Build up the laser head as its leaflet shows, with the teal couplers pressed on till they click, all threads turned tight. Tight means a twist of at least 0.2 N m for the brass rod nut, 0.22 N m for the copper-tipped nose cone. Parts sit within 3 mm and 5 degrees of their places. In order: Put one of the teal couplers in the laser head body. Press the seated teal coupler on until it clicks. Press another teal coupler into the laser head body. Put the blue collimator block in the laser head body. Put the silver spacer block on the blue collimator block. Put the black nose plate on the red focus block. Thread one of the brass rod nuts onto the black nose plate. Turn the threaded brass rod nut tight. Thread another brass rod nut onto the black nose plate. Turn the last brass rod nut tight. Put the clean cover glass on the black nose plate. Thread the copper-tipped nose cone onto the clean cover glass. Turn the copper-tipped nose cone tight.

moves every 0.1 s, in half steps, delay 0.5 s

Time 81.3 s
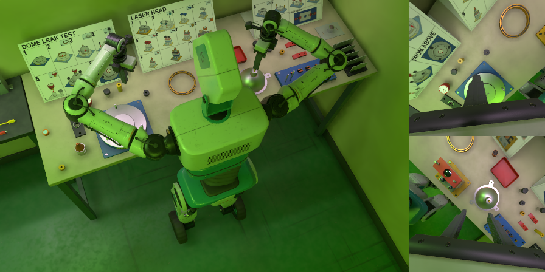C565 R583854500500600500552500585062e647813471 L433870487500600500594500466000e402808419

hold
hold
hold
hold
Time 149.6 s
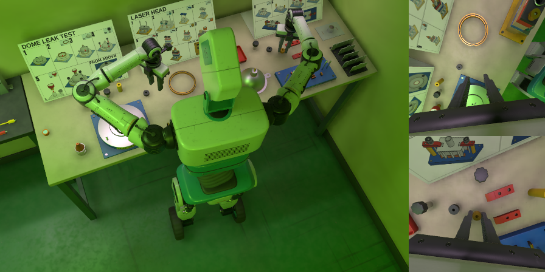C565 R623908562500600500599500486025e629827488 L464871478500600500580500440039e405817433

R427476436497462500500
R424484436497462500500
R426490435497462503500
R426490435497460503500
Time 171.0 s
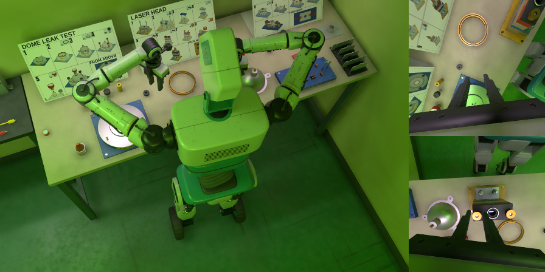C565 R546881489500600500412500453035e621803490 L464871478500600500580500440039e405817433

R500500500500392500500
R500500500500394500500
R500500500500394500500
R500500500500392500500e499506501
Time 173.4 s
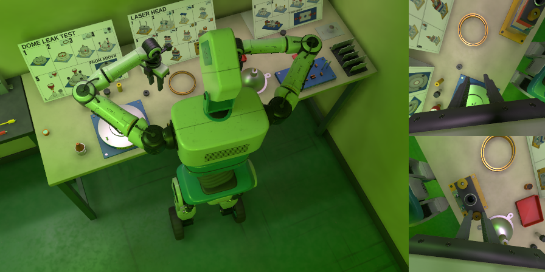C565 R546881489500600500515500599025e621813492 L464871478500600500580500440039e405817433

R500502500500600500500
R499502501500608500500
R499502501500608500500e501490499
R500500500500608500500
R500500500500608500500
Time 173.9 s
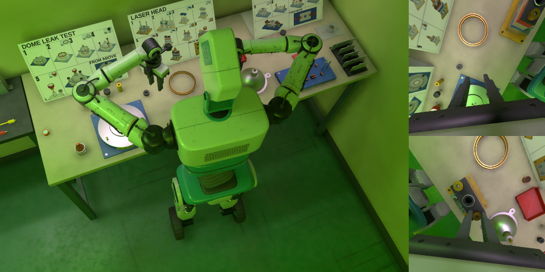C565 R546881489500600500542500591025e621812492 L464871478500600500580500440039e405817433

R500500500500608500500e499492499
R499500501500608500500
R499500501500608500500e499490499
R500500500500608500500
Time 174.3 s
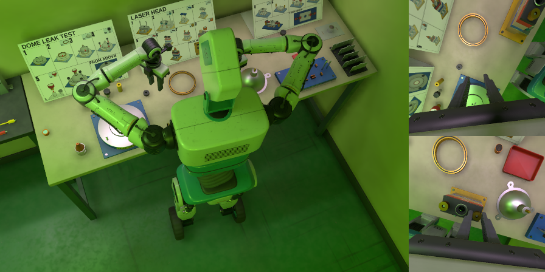C565 R546881489500600500597500524025e621810492 L464871478500600500580500440039e405817433

R500500500500608500500e500488497
R500500500500608500500
R499500501500608500500
R499500501500608500500e500488497
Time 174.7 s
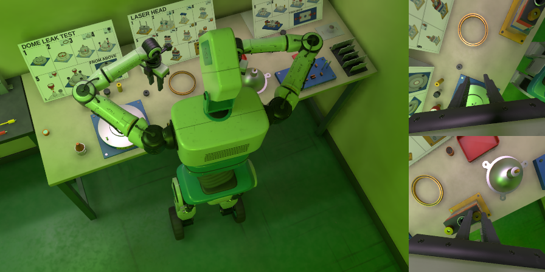C565 R546881489500600500584500446025e621809491 L464871478500600500580500440039e405817433

R499500501500608500500
R499500501500608500500
R499500501500608500500
R499500501500606500500e500486497
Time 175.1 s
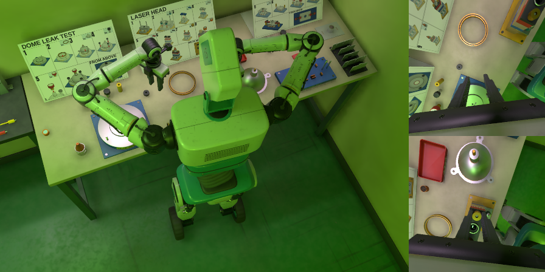C565 R546881489500600500528500404025e621807491 L464871478500600500580500440039e405817433

R499500501500606500500
R499500501500608500500
R499500501500608500500e497486497
R499500501500608500500
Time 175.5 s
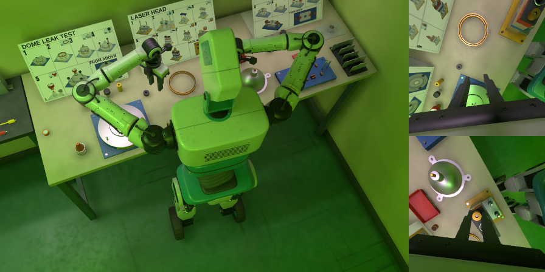C565 R546881489500600500449500414025e621805491 L464871478500600500580500440039e405817433

R499500501501608499500
R499500501501608499500
R499500501500608500500e499484496
R499500501500604500510
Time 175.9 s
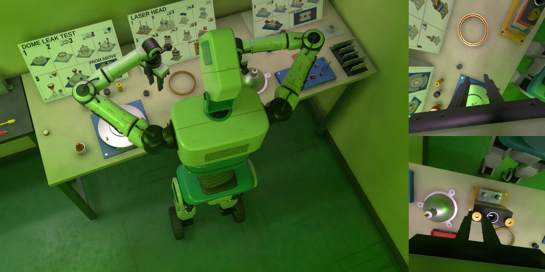C565 R546881489500600500401500487025e620802490 L464871478500600500580500440039e405817433

R499500501500588500500
R499500501500568500500
R501500499500538500500
R501500499500508500500
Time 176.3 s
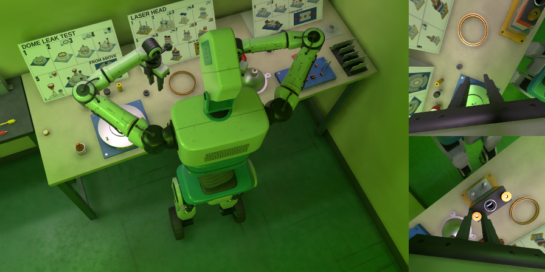C565 R546881489500600500417500555025e620799489 L464871478500600500580500440039e405817433

R501500501500474500500
R501500501500446500500
R500500500500422500500e499504501
R499500499500406500500
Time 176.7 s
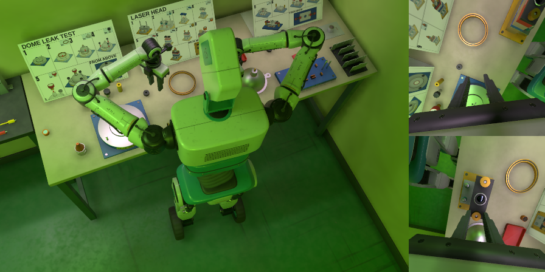C565 R546881490500600500462500593035e619798489 L464871478500600500580500440039e405817433

R499500499500398500500
R500500500500396500500
R501500501501396501500e503508500
R500500500501396501500
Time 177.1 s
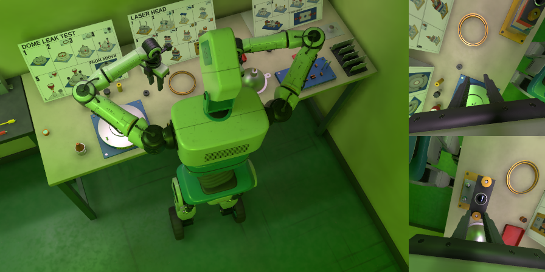C565 R546881490500600500433500574035e620799489 L464871478500600500580500440039e405817433

R500500500500396500500
R500500500500396500500
R500500500500396500500
R500500500500396500500e501506501
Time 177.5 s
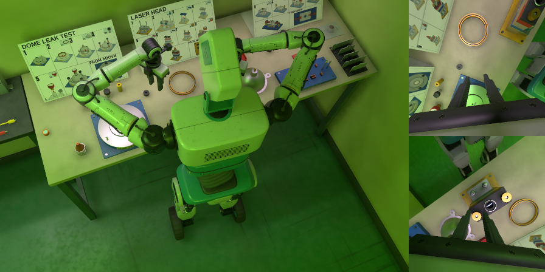C565 R546881490500600500401500516035e620801490 L464871478500600500580500440039e405817433

R500500500500396500500
R500500500500396500500
R500500500500396500500
R500500500500396500500e501506501
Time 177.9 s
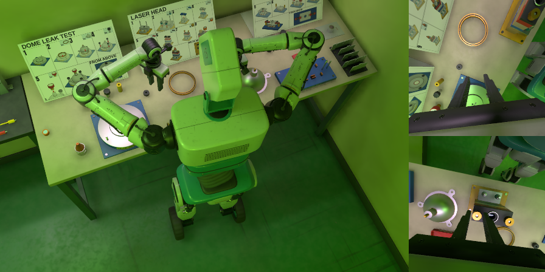C565 R546881489500600500425500433035e621804490 L464871478500600500580500440039e405817433

R500500500500396500500
R500500500500394500500
R500500500500396500500e501506501
R500500500500396500500
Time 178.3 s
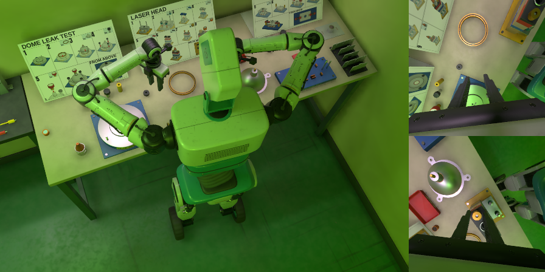C565 R546881489500600500485500401035e621807491 L464871478500600500580500440039e405817433

R500500500500396500500
R500502500500396500500
R500500500500396500500e499506501
R500500500500396500500
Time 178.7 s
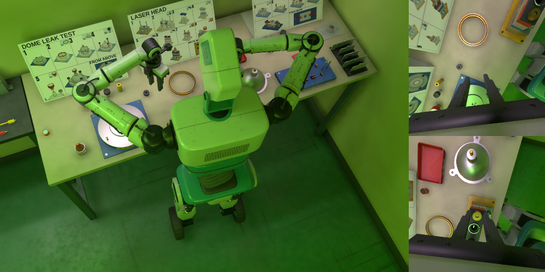C565 R546881490500600500560500420035e621808491 L464871478500600500580500440039e405817433

R500500500500396500500
R500500500500398500478e499504501
R500500500500414500500
R500500500501434499500
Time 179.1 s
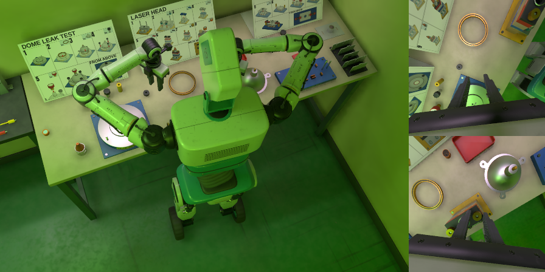C565 R546881489500600500599500485035e621810492 L464871478500600500580500440039e405817433

R500502500501464499500
R500502500500488500500
hold
hold
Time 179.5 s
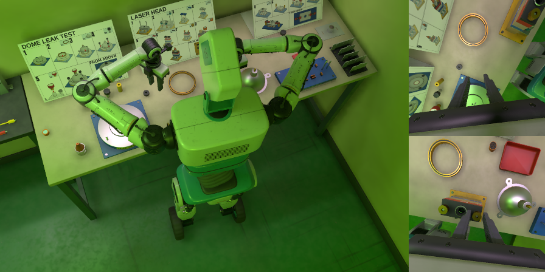C565 R546881490500600500582500558035e621811492 L464871478500600500580500440039e405817433

R500502500500524500500
R500502500500550500500
R500502500500572500500e499490499
R500502500500588500500
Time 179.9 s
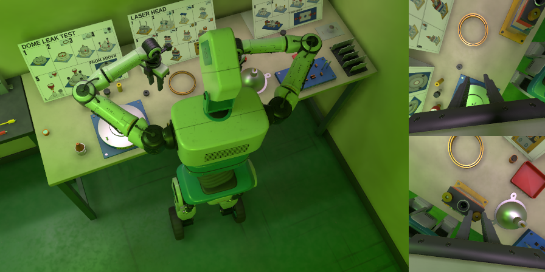C565 R546881489500600500566500575025e621812492 L464871478500600500580500440039e405817433

R500502500500596500500
R500500500500596500500
R500500500500596500500e499492499
R500500500500596500500
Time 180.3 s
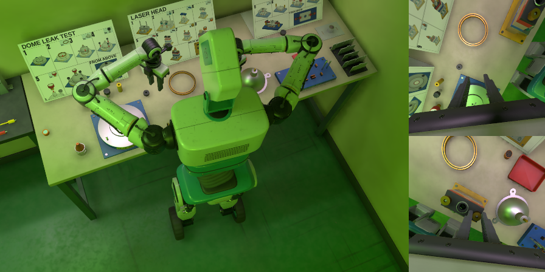C565 R546881490500600500582500557025e621811492 L464871478500600500580500440039e405817433

R499500499500596500500
R499500499500594500500e499488499
R497500500500578500500
R497500500500560500500
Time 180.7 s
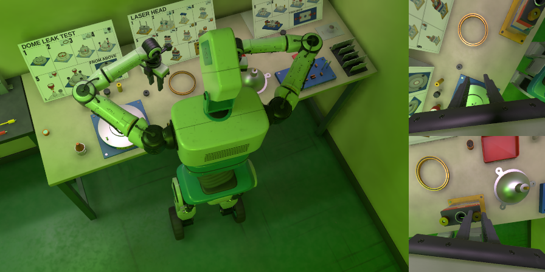C565 R546881490500600500599500490025e621810492 L464871478500600500580500440039e405817433

R497500500500534500500
hold
hold
R497500500500522503500
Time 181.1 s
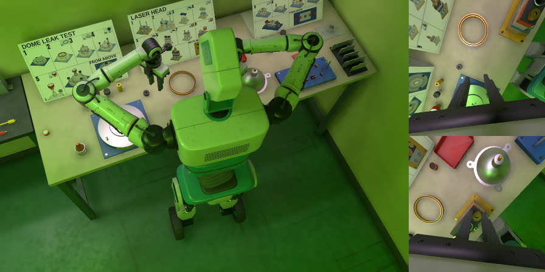C565 R546881489500600500569500428025e621808491 L464871478500600500580500440039e405817433

R497500500500546503500
R497500500500554500500
R497500500500554500500e499490499
R497500500500556500500
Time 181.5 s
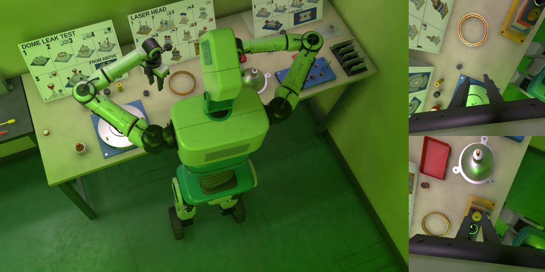C565 R546881489501600500552500415025e621808491 L464871478500600500580500440039e405817433

R497500500501556501500
R499500501501554501500
R499500501501554501500
R499500501500556500500
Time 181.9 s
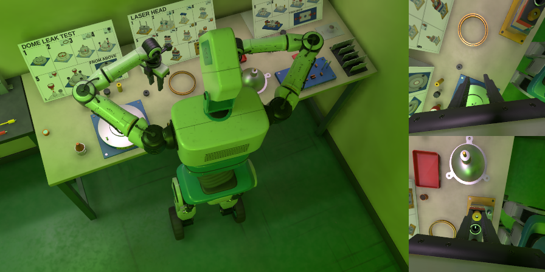C565 R546881489501600500523500403025e621807491 L464871478500600500580500440039e405817433

R499500501500556500500e499490499
R499500501501554501500
R499500501501554501500
R499500501500556500500
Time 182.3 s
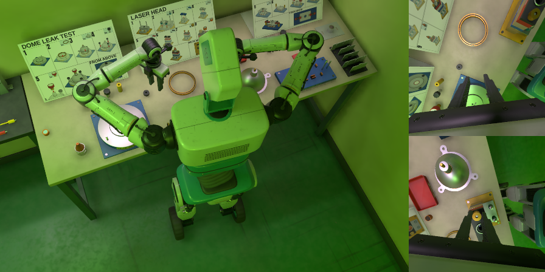C565 R546881489500600500476500403025e621806491 L464871478500600500580500440039e405817433

R499500501500556500500
R499500501500556500500e500490497
R499500501500554500500
R500500500500540500500
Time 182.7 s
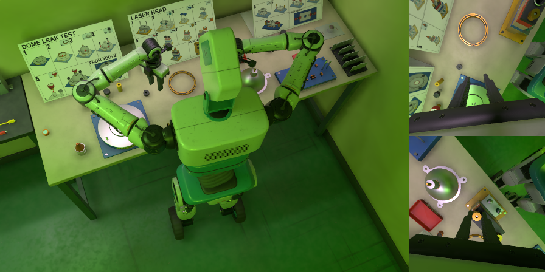C565 R546881489500600500443500418025e621805490 L464871478500600500580500440039e405817433

R500500500500526500500
R500500500500520500500
R500500500500520500500
R500500500500520500500
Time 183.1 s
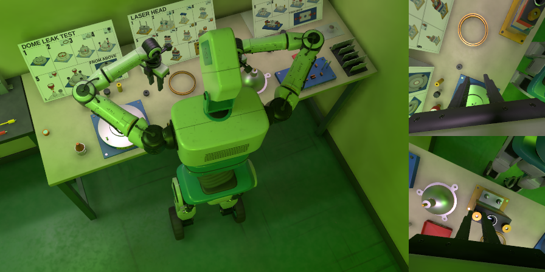C565 R546881489500600500415500448026e620803490 L464871478500600500580500440039e405817433

R499500499500520500500
R499500499500520500500
R499500499500518500500
R499500499500518500500
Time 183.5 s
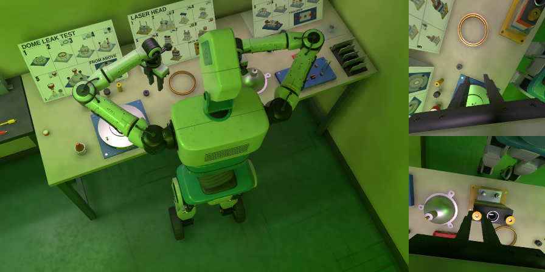C565 R546881490500600500406500466025e620803490 L464871478500600500580500440039e405817433

R499500499500520500500
R500500500500496500500
hold
hold
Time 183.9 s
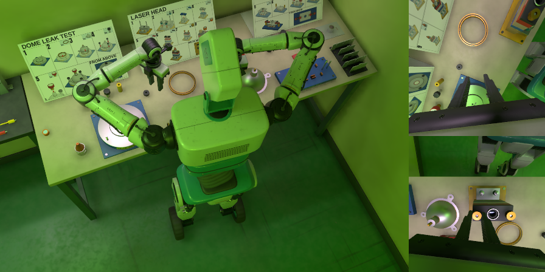C565 R546881490500600500402500480025e620803490 L464871478500600500580500440039e405817433

hold
hold
R500500500500524500500
R500500500500550500500
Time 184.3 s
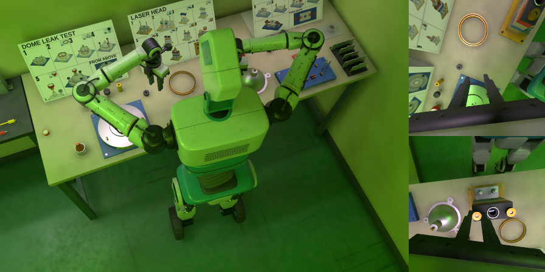C565 R546881490500600500401500483025e620803490 L464871478500600500580500440039e405817433

R500500500500562500500
R500500500500564500500
R500500500500562500500e497488497
R500500500500558500510
R499500499500538500500
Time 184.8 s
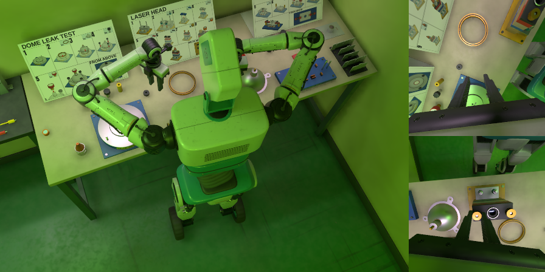C565 R546881490500600500400500495025e620803490 L464871478500600500580500440039e405817433

R499500501500516500500
R499500501
R500500500500502500500
hold
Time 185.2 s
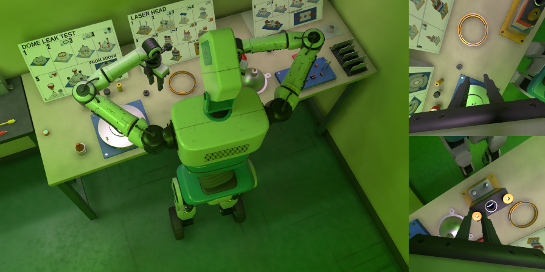C565 R546881490500600500408500540025e620801490 L464871478500600500580500440039e405817433

hold
hold
hold
R500480500
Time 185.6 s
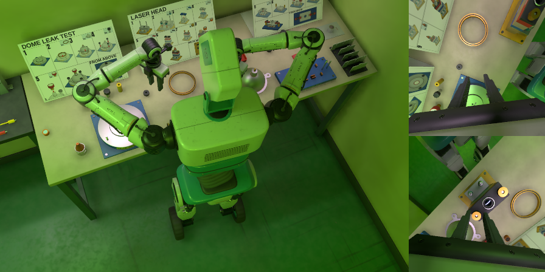C565 R546881490500600500414500551036e620801490 L464871478500600500580500440039e405817433

R497462500500496500500
R488468495500482500500
R478486490500470500500
R474496489499464499500
R472498490500464500500
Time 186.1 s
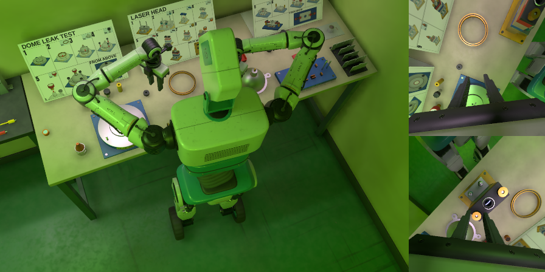C565 R546879490500600500414500551036e620800489 L464871478500600500580500440039e405817433

R472500490500464500500
R474502489500462500500
R474500489500462500500e473494508
R474500489500462500500
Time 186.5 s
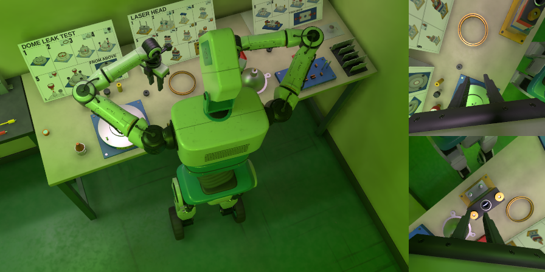C565 R542875488500600500406500534036e616798490 L464871478500600500580500440039e405817433

R472500490499462501500
R472500490499464501500
R474500489500464500500
R472500487500462500500
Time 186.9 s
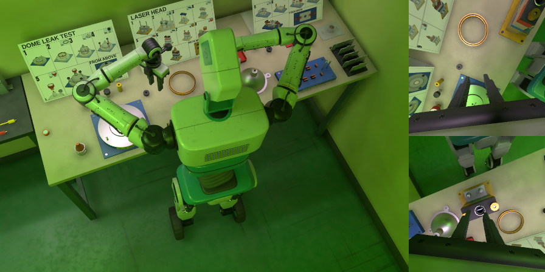C565 R536875485501600500400501506036e610798493 L464871478500600500580500440039e405817433

R472500490501464501500
R475502490501466501500
R482510492500474500500
R488518495499484501500
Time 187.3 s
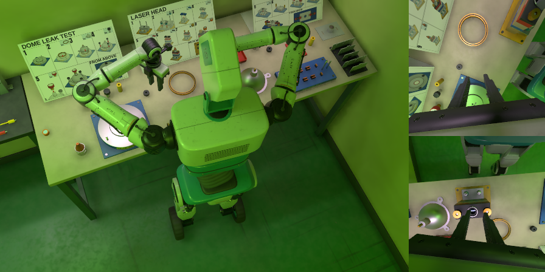C565 R530875483501600500403501478036e603798495 L464871478500600500580500440039e405817433

R493526498499492501500
R499528499
R500520500
hold
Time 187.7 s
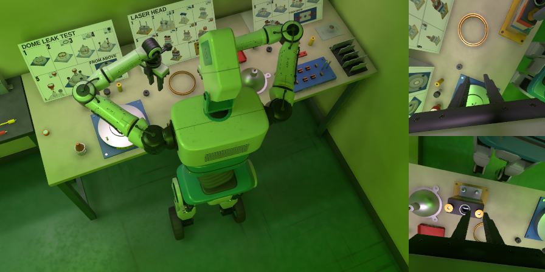C565 R525876481501600500411501454036e597799497 L464871478500600500580500440039e405817433

hold
R500498500500500500478
hold
R500500500
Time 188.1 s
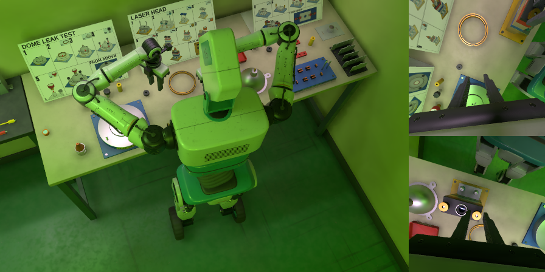C565 R524881481500600500413500451036e596802498 L464871478500600500580500440039e405817433

hold
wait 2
R500500500500504500500
R500500500500526500500
R500500500500548500500e499486496
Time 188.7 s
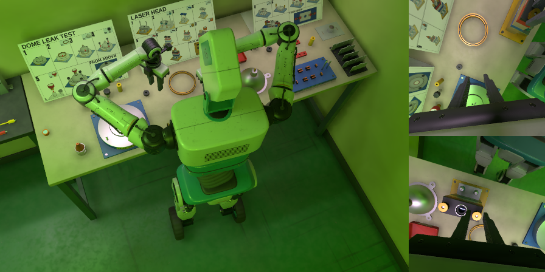C565 R524881481500600500413500451026e596802498 L464871478500600500580500440039e405817433

R500500500500560500500
R500500500500562500500
R500500500500562500500
R500500500500560500500
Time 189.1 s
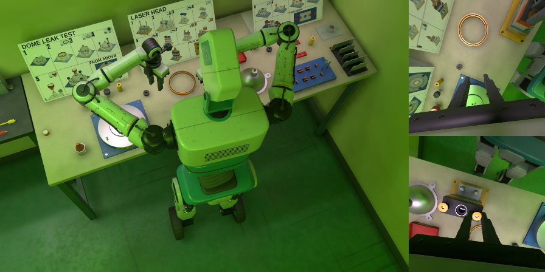C565 R524881481500600500411500454025e596802498 L464871478500600500580500440039e405817433

R500500500500560500500
R500500500500556500510
R500500500500538500500
R500500500500518500500
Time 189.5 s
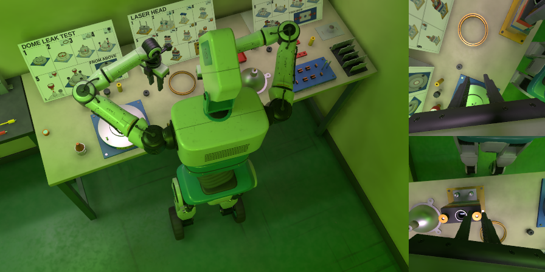C565 R524881481500600500400500495026e596799497 L464871478500600500580500440039e405817433

hold
hold
hold
hold
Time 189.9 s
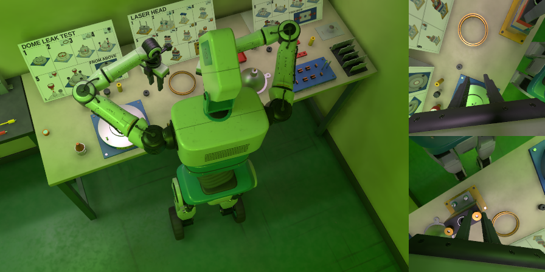C565 R524881481500600500407500536026e596798496 L464871478500600500580500440039e405817433

R500482500 L482502495
R507462502 L458506486
R534454508 L432508478
R564456515e572484476 L412512474
R584460525 L403512472
